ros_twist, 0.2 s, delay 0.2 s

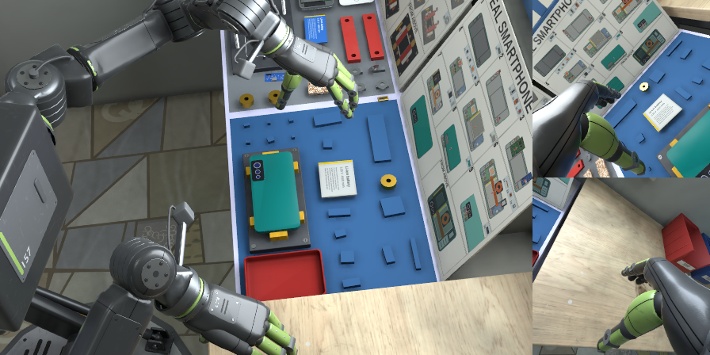R 496 -158 172, -1 0 -100, 100 0 -1, 96, tips 15 -12 123, 21 106 124, 4 106 125, -13 107 122, -28 104 102. L 510 301 146, 0 0 -100, -100 0 0, 96, tips 15 12 123, 21 -106 124, 4 -106 125, -13 -107 122, -28 -104 102. Base. Camera 735 -681 1264, -20 58 -79, 98 20 -9

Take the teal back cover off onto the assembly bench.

right_twist: {linear: {x: 0.002, y: -0.005, z: -0.001}, angular: {x: 0.00, y: 0.00, z: 0.00}}
right_gripper: {position: 0.096}
right_thumb: {thumb_x: 0.000, thumb_y: 0.000, thumb_z: 0.000}
right_index: {index_x: 0.000, index_y: 0.000, index_z: 0.000}
right_middle: {middle_x: 0.000, middle_y: 0.000, middle_z: 0.000}
right_ring: {ring_x: 0.000, ring_y: 0.000, ring_z: 0.000}
right_little: {little_x: 0.000, little_y: 0.000, little_z: 0.000}
left_twist: {linear: {x: 0.002, y: -0.005, z: 0.001}, angular: {x: 0.00, y: 0.00, z: 0.00}}
left_gripper: {position: 0.096}
left_thumb: {thumb_x: 0.000, thumb_y: 0.000, thumb_z: 0.000}
left_index: {index_x: 0.000, index_y: 0.000, index_z: 0.000}
left_middle: {middle_x: 0.000, middle_y: 0.000, middle_z: 0.000}
left_ring: {ring_x: 0.000, ring_y: 0.000, ring_z: 0.000}
left_little: {little_x: 0.000, little_y: 0.000, little_z: 0.000}
cmd_vel: {linear: {x: -0.004, y: 0.001}, angular: {z: 0.00}}
